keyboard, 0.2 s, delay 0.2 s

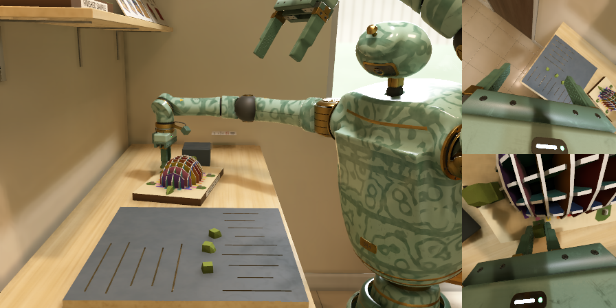R -226 435 1477, 0 100 1, -19 1 -98, 23. L 81 17 751, -48 85 -23, -43 0 90, 110. Base. Camera 490, 0 26 97, 100 -2 0

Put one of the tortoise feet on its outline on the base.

R> f3 x23
